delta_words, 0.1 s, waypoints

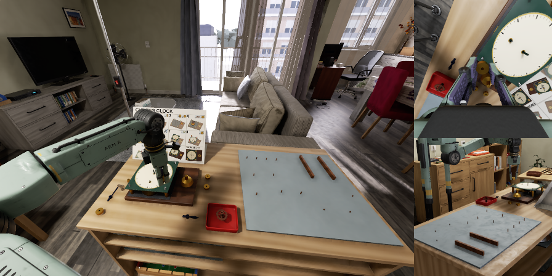R -175 466 415, 0 100 0, -50 0 86, 24. Base. Camera 607, 0 56 83, 100 0 0

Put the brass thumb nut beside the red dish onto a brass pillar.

R down 8 ccw 5 close 9 B500500500
